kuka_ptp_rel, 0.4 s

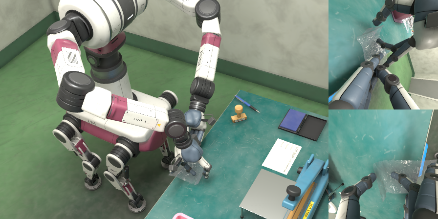R joints 113 45 53 85 -88 -47 -141, 678 -320 31, 27 5 -96, -96 -1 -27, 33, tips 0 -25 145, 23 100 131, 0 25 147, -23 103 129. L joints 91 -2 70 67 -61 -12 111, 593 -263 43, 15 -83 -53, -43 -54 72, 0, tips 0 -18 143, 23 -9 155, 0 -31 158, -23 -10 155. Torso joints 146. Camera 1226 -1113 1268, -46 56 -69, 83 54 -12

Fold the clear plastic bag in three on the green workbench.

R: PTP_REL {A1 0.15, A2 -0.44, A3 0.54, A4 -0.63, A5 3.39, A6 -2.68, A7 -3.60}
R: GRIP(42.0)
R: SET_thumb({thumb_x 0.0, thumb_y -4.6, thumb_z 0.1})
R: SET_middle({middle_x 0.0, middle_y 3.7, middle_z -1.0})
L: SET_thumb({thumb_x 0.0, thumb_y -2.7, thumb_z -0.5})
